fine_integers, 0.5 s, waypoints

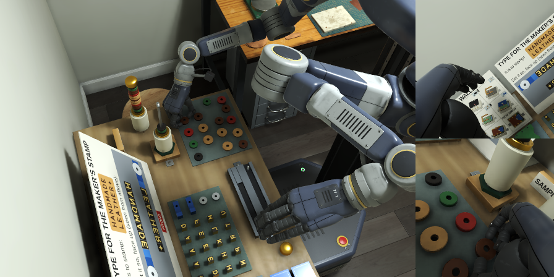R 453 -246 820, -14 24 -96, 86 50 0, 16, tips 18 24 106, 18 67 108, 6 43 74, -10 40 66, -22 39 59. L 420 319 1261, 25 -4 -97, -95 16 -26, 96, tips 15 12 123, 21 -106 124, 4 -106 125, -13 -107 122, -28 -104 102. Base. Camera 669 549 2022, -19 -50 -85, -94 35 0
45340,-24587,81998,-14410,-25095,-2066,1592,1777,2450,10631,1751,6743,10792,637,4341,7423,-975,4006,6605,-2162,3921,5948,42026,31938,126079,-19072,22642,-2951,9600,1505,1200,12308,2110,-10568,12423,401,-10622,12529,-1254,-10690,12155,-2815,-10438,10222,0,0,0

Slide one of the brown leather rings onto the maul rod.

45343,-24524,81904,-14413,-25094,-2090,21,1743,3069,10393,1827,6155,10502,640,4346,7004,-973,4007,6191,-2004,3924,5532,42045,31943,126079,-19073,22645,-2950,9600,1505,1200,12308,2110,-10568,12423,401,-10621,12529,-1254,-10690,12154,-2815,-10437,10222,-8,7,0
